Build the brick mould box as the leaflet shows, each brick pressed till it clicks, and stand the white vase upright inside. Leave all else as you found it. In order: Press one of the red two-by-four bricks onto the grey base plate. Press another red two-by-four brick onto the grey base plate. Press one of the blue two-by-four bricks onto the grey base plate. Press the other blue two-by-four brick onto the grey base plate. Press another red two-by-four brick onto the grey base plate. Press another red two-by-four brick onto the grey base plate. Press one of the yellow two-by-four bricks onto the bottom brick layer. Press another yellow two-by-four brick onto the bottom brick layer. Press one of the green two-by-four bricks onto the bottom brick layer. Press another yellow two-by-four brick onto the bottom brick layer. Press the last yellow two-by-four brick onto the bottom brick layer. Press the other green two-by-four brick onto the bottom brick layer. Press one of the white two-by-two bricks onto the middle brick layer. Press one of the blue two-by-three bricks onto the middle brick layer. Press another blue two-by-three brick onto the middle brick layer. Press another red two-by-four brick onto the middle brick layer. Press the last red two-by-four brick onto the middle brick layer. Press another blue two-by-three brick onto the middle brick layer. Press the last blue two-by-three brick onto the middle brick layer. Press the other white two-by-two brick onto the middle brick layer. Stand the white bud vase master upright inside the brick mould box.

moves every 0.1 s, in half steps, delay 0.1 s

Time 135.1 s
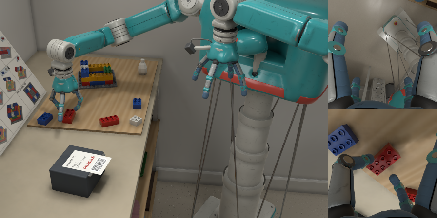C531 R420668531500600499600500498040t500473623i596500609m500527623r404500608e461617592 L539607470500600500417500556126t500573623i573500623m500427623r427500623e599562431

R502524500t500504500m500496500
R502512500t500504500
R500504502t500504500m500496500
Rt500504500m500496500
Rt500504500m500496500
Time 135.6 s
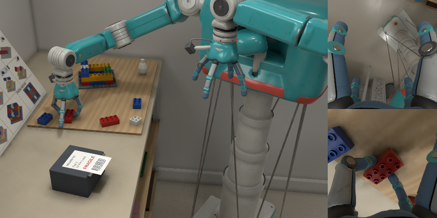C531 R420672531500600499600500498031t500478623i596500609m500523623r404500608e461618591 L539607470500600500417500556126t500573623i573500623m500427623r427500623e599562431

R502492502t500502500m500498500
R503476508t500510495i499500501m500485493r501500501
R505460517500496500500t500521488i496500503m500470481r504500503
R510456543500478500500t500528480i494500505m500461469r506500505
R516458568500458500500t500527482m500463471e509470572
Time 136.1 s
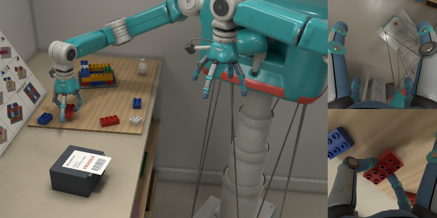C531 R421667534500600499600500501025t500481622i594500611m500520622r406500610e461616594 L539607470500600500417500556126t500573623i573500623m500427623r427500623e599562431

R519460582500442500500t500527482i495500504m500463472r505500504e515464581
R519464584500436500500i495500504r505500504
R519468580500432500500i494500504r506500504
R518472578500430500500i494500504r506500504
R518474578502430500500e529454568
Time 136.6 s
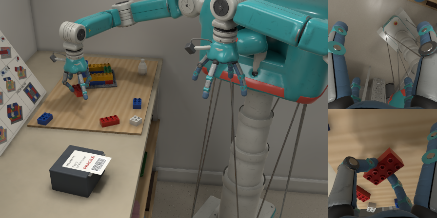C531 R426657556500600499583501555025t500482622i586500617m500520622r414500616e465605615 L539607470500600500417500556126t500573623i573500623m500427623r427500623e599562431

R520474578502430500500i496500502r505500503e534462563
R520476578500430500500
R519478580500428500500i497500502
R519480582500428500500i496500502r502500501
R519482582500432500500
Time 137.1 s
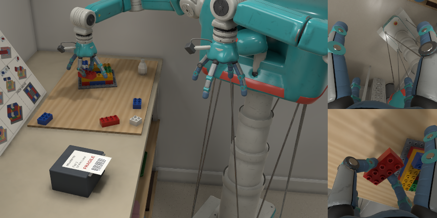C531 R431651577499600499531501595025t500482622i581500619m500520622r419500620e475594633 L539606470500600500417500556126t500573623i573500623m500427623r427500623e599562431

R520490586500436500500i498500501r502500501
R521502584500440500500i498500501r502500501
R516514564502460500500
R510520543502480500500
R504516520
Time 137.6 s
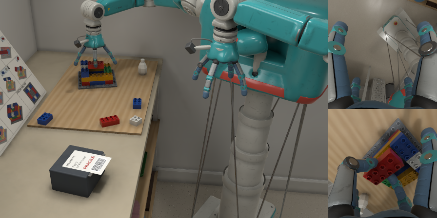C531 R436652597499600499482501598025t500482622i577500621m500520622r421500621e489593645 L539606470500600500417500556126t500573623i573500623m500427623r427500623e599562431

R501510506
hold
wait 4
R502498500
hold
hold
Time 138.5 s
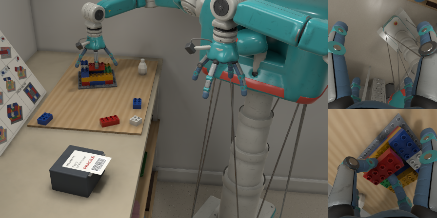C531 R436654599499600499480501598025t500482622i577500622m500520622r421500621e491593646 L539606470500600500417500556126t500573623i573500623m500427623r427500623e599562431

hold
R502504500
R502512498500500498500
R500520498
R498524498
R498520500
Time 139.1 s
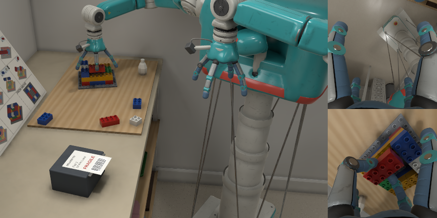C531 R436657598500600499480501598025t500482622i577500622m500520622r421500621e490594645 L539606470500600500417500556126t500573623i573500623m500427623r427500623e599562431

R500514500
R500510500
R500508502
R500508502
hold
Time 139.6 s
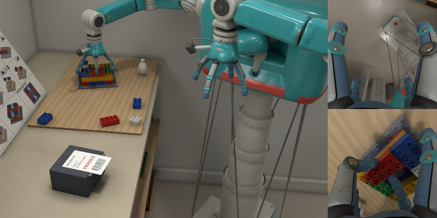C531 R436660598500600499480501598025t500482622i577500622m500520621r421500621e490596645 L540606470500600500417500556126t500573623i573500623m500427623r427500623e599562431

hold
R500514502
R500520502
R502524502
R502528502
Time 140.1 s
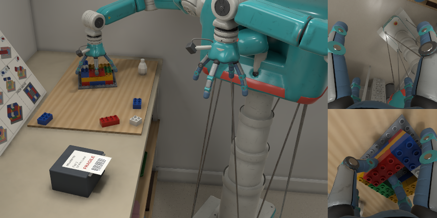C531 R436661598500600499480501598024t500482621i577500622m500520621r421500621e490596645 L540606470500600500417500556126t500573623i573500623m500427623r427500623e599562431

R500524502
hold
hold
R501508504t500519489m500469482r501500500
R501498504t500507497m500488496
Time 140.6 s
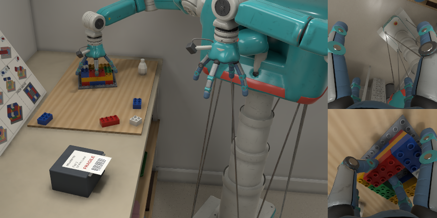C531 R436662598499600499480501598024t500483621i577500622m500521621r422500621e490597644 L540606470500600500417500556126t500573623i573500623m500427623r427500623e599562431

R500496502t500499500m500500501r499500500e502504500
R500490502t500499499m500502500r499500500e502504500
R502470500
R504450489t500502499m500499499
R516450452500496500500t500497501i503500498m500501500r497500498
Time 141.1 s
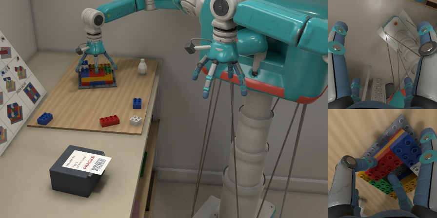C531 R436657598500600499481501598028t500481621i577500622m500522622r421500621e490596645 L539606470500600500417500556126t500573623i573500623m500427623r427500623e599562431

R527464414502494500500t500495502i511500494m500503501r491500495
R532482395502492500500t500493502i514500491m500504501r490500494
R531496391500490502500i514500491m500504501r490500493
R533504390500488502500t500497501i508500493m500503501r493500495
R533506390498488500500i507500494
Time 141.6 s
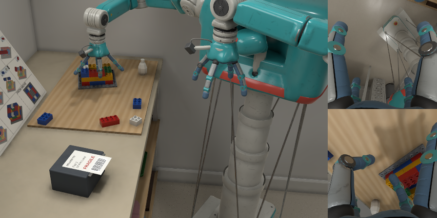C531 R443652573500600500473500596038t500474623i590500614m500526622r411500615e479592638 L539607470500600500417500556126t500573623i573500623m500427623r427500623e599562431

R531510391498488500500i506500495r496500497e438508426
R531512393500488500500t500499500r497500497e445534421
R533514392500488500500i503500497r497500497
R533518392498490500500i502500498r497500497
R530520399498490500500r495500496
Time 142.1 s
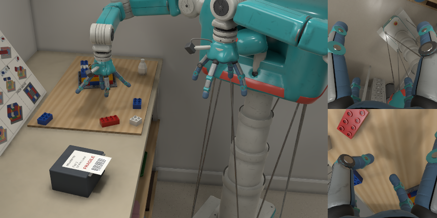C531 R453657540499600500462499592041t500473623i595500610m500527623r409500613e461601612 L539606470500600500417500556126t500573623i573500623m500427623r427500623e599562431

R527520414498492498500
R519520438
R512518463500498500500
R507510482
hold
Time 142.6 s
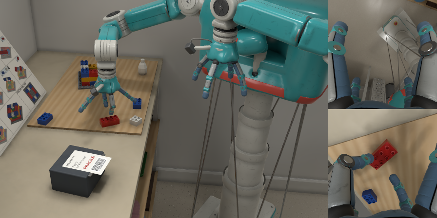C531 R458662525500600500458500591041t500473623i596500609m500527623r404500609e459610598 L539607470500600500417500556126t500573623i573500623m500427623r427500623e599562431

hold
hold
hold
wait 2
R501498504
hold
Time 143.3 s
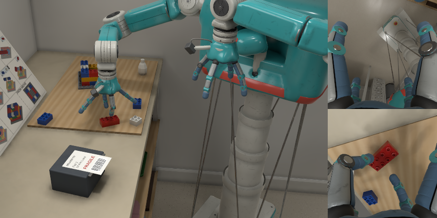C531 R458662525500600500458500591041t500473623i596500609m500527623r404500609e459611597 L539607470500600500417500556126t500573623i573500623m500427623r427500623e599562431

hold
R500496500
R500500500
R502514500
R504532501
R502538502500500498500
R500536500t500504500m500496500
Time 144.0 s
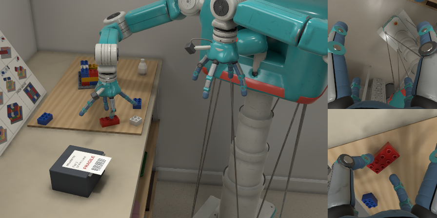C531 R458666525500600500458500591041t500473623i596500609m500527623r404500609e460613597 L539607470500600500417500556126t500573623i573500623m500427623r427500623e599562431

R500526500t500505500
R500512502m500495500
R502502502t500505500m500495500
Rt500505500m500495500
Rt500505500m500495500
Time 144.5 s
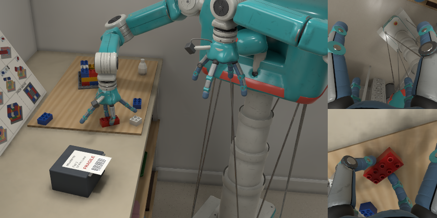C531 R458672525501600500458500591031t500478623i596500609m500522623r404500609e461615597 L539607470500600500417500556126t500573623i573500623m500427623r427500623e599562431

R500494502t500505497m500491496
R499480508t500516491i496500503m500475486r502500502
R495462519t500526483i495500504m500463472r505500504e497482519
R486452547500502500500t500528481i495500504m500462470r507500506e500466547
R479454577500504500500t500528481i495500504m500462470
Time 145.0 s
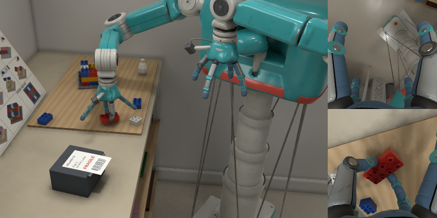C531 R457667528501600500458501591025t500481622i593500611m500519622r407500611e461611602 L539607470500600500417500556126t500573623i573500623m500427623r427500623e599562431

R477456596500506500500i495500504r505500504
R476458602500508500500i494500504r505500504
R473464600500508500500t500527482i494500504e532418588
R475468596500506500500i494500504r503500502e543444580
R475470600500506500500i494500503e557482577
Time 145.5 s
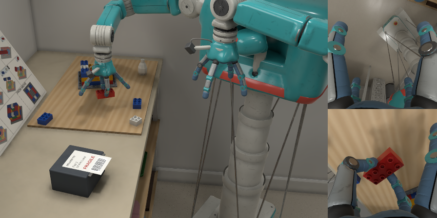C531 R451657551501600500464501593025t500481622i586500616m500519622r413500617e465593621 L539606470500600500417500556126t500573623i573500623m500427623r427500623e599562431

R473470607500508500500i494500503e564502572
R471470609502510500500i494500503r501500501e565504566
R471472609502510500500i495500503r502500501
R473476609500510500500
R473480609500508500500r501500500
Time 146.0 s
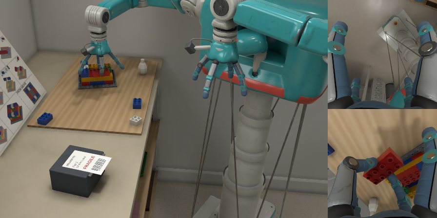C531 R442649583501600499472501596025t500481622i577500621m500519622r417500619e486592643 L539606470500600500417500556126t500573623i573500623m500427623r427500623e599562431

R471490607502508500500
R471502607502508500500
R471510607500508502500e540526517
R472516603500506502500e532534510
R480522579502504500500e519522505
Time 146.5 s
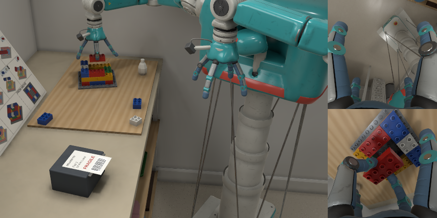C531 R435648609500600499479501598025t500481622i576500622m500519622r420500621e496594649 L539607470500600500417500556126t500573623i573500623m500427623r427500623e599562431

R489524549502502500500
R494518523
R497510509
R500504500
hold
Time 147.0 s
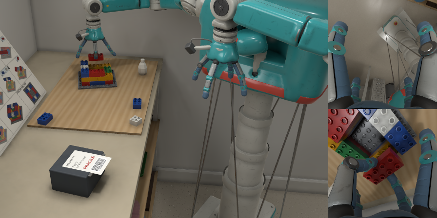C531 R432654622500600500480500598025t500481622i576500622m500519622r420500621e498597649 L539606470500600500417500556126t500573623i573500623m500427623r427500623e599562431

hold
hold
R500502502
R498510502500498502500
R498520502
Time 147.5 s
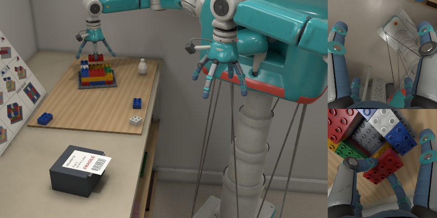C531 R431655622500600500480500598025t500481622i576500622m500519622r420500621e498598649 L539606470500600500417500556126t500573623i573500623m500427623r427500623e599562431

R498524500
R498520500
R500516500
R500512500
R500508500
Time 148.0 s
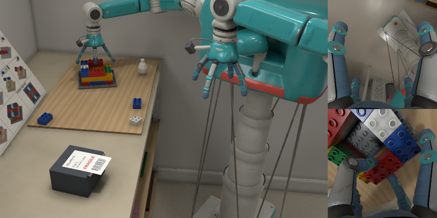C531 R431660622499600500480500598025t500481622i576500622m500519622r420500621e498600648 L540606470500600500417500556126t500573623i573500623m500427623r427500623e599562431

hold
hold
R500512502
R500520502
R500524502
R500528502
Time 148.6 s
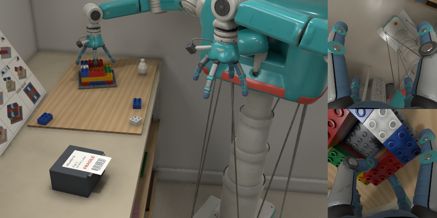C531 R431661622499600500479500598024t500482621i576500622m500519621r420500621e498601648 L540606470500600500417500556126t500573623i573500623m500427623r427500623e599562431

R500524502500500498500
hold
hold
R500510502t500514493m500478489r497500499
R500498502t500500501m500499500r499500500
R500496502t500499500m500501500
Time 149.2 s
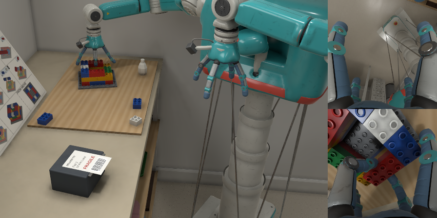C531 R431661622499600500479500598025t500482621i576500622m500520621r420500621e498601648 L540607470500600500417500556126t500573623i573500623m500427623r427500623e599562431

R500492502t500499499m500501500
R500470500
R496448491500502500500t500501499i501500499
R487448452500508502500t500490501i510500494m500509501r491500494
R474460413500514502500t500485502i514500491m500514501r487500491
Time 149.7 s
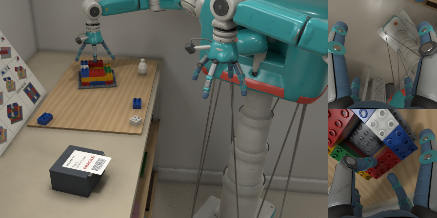C531 R430655621500600500480500598028t500480621i576500622m500522622r421500621e497598649 L539606470500600500417500556126t500573623i573500623m500427623r427500623e599562431

R467472394499520504500i516500490r489500493e438504460
R466482392499524506500t500492501i512500492r488500490
R468488392499526506500i508500494m500504500r492500493
R468492392499528506500t500498500i505500496
R466500392499528506500r496500496
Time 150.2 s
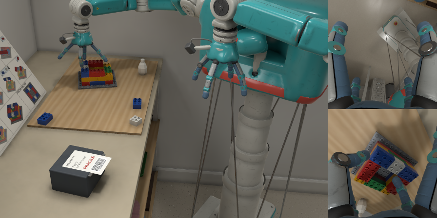C531 R422649594496600500499500600057t500465623i593500611m500535623r408500612e481597638 L539606470500600500417500556126t500573623i573500623m500427623r427500623e599562431

R467506394501528506500r497500498e439510430
R467510394501530506500e441520419
R466512392499530506500e448526414
R466512392499528508500e453530407
R468516392501526508500e459538398
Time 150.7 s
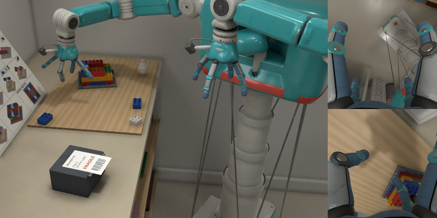C531 R412652561490599503529499596059t500463623i596500608m500536623r403500608e462602612 L539606470500600500417500556126t500573623i573500623m500427623r427500623e599562431

R468518392501526506500e468540390
R468520392501524506500
R472520401501520506500
R476522415501516504500
R483522440
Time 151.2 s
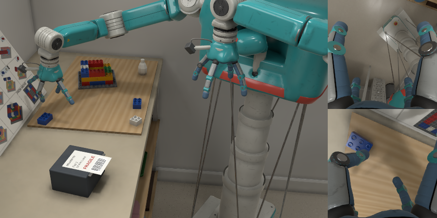C531 R404658535487599508548499588059t500463623i596500609m500536623r404500608e456608587 L539607470500600500417500556126t500573623i573500623m500427623r427500623e599562431

R489518463498502502500
R495510485
hold
hold
hold
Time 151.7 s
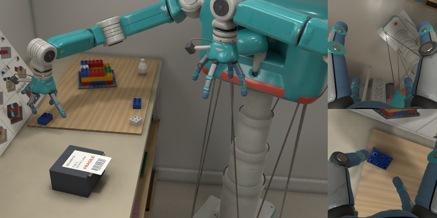C531 R401662526486599508552500586059t500463623i596500609m500536623r404500608e455610576 L539607470500600500417500556126t500573623i573500623m500427623r427500623e599562431

R500514500
R500532498498500498500
R500540500
R500536502t500504500m500496500
R502524502t500505500
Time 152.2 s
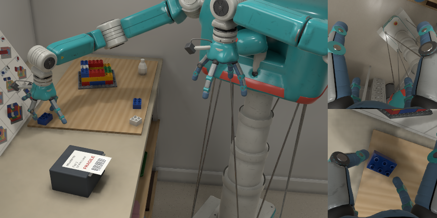C531 R401670525487599507552500586058t500464623i596500609m500536623r404500608e457613574 L539607470500600500417500556126t500573623i573500623m500427623r427500623e599562431

R502512500m500496500
Rt500505500m500496500
R500498502t500505500m500496500
Rm500496500
Rt500501500m500499500
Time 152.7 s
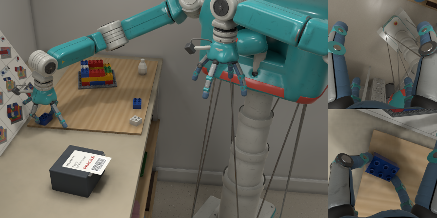C531 R401672525487599507552501586047t500470623i596500609m500531623r404500608e457613574 L539607470500600500417500556126t500573623i573500623m500427623r427500623e599562431

Rt500512496i499500501m500482494r502500501
R502494502t500523489i496500503m500467483r504500503
R505478507t500530483i494500505m500459474r505500504
R511458518500498500500r505500504
R529452548500492500500t500530483i495500504m500460474r505500504e503496571
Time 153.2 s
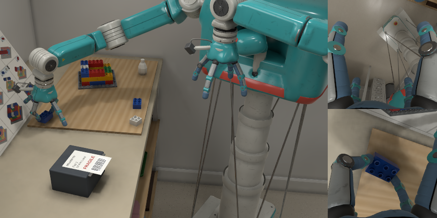C531 R402669526487599507552501586042t500473622i592500612m500528622r408500612e457613575 L539607470500600500417500556126t500573623i573500623m500427623r427500623e599562431

R546454575500488500500t500529484i495500504r505500504
R558458593500484500500i494500504r506500504
R563460598500480500500i494500504r506500504
R563462600500476500500r506500504e535458626
R563466600500476498500i496500503r506500503e543454616
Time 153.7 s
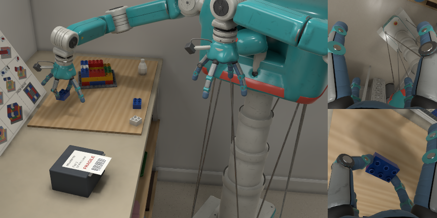C531 R415658548485599505538501592042t500473622i585500617m500529622r415500617e460607604 L539607470500600500417500556126t500573623i573500623m500427623r427500623e599562431

R563470598502476498500i496500502r505500503e553452610
R562472596502476500500e561458601
R563476600502476498500i500500499r504500502e574472596
R563478602502476498500i499500501r503500501e587490590
R564482604502476500500i497500501
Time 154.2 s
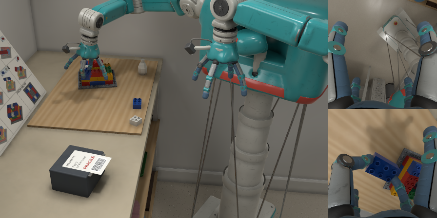C531 R432650575485599502516501599042t500473622i581500619m500528622r422500621e476596633 L539607470500600500417500556126t500573623i573500623m500427623r427500623e599562431

R564488606502478500500r502500501
R563504602500482500500i499500500e619524560
R558522593500484500500i498500501e619548539
R538538562e583558511
R517546525e540544497
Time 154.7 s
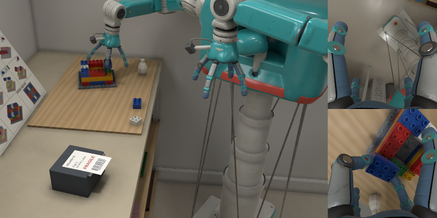C531 R449652602484599499498500600042t500473622i578500621m500529622r424500622e507602651 L539606470500600500417500556126t500573623i573500623m500427623r427500623e599562431

R505534503e511524494
R500516500
hold
hold
hold
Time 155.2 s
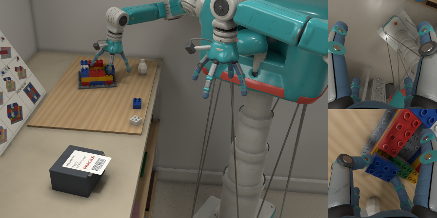C531 R450658603484599500498500600042t500473622i576500622m500528622r424500622e512608651 L539606470500600500417500556126t500573623i573500623m500427623r427500623e599562431

hold
hold
R491500497
R485502497500502498500
R489506498
R498510498
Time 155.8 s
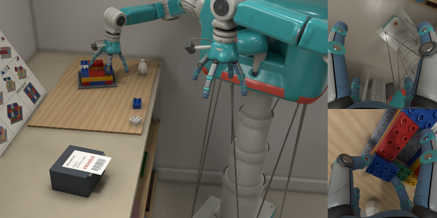C531 R448659603485599500498500600042t500473622i576500622m500528622r424500622e510608650 L539606470500600500417500556126t500573623i573500623m500427623r427500623e599562431

R500510500
R500508500
hold
hold
R500512502
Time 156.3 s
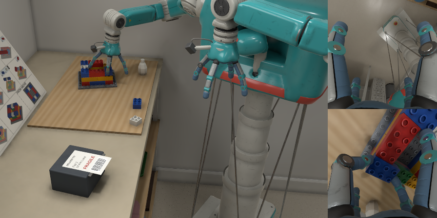C531 R447660602484599500499500600042t500474622i576500622m500529622r424500622e510609650 L540606470500600500417500556126t500573623i573500623m500427623r427500623e599562431

R500518502
R502522502
R502522502
R500522502
R500520502
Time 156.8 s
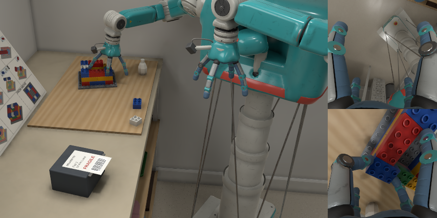C531 R447661602484599500498500600041t500474621i576500622m500529621r424500622e510610650 L540606470500600500417500556126t500573623i573500623m500427623r427500623e599562431

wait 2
R500508502t500515494m500477491
R500498502t500501500m500499501
R500496502t500499500m500501500
R502492502t500498500m500501500
R504468497
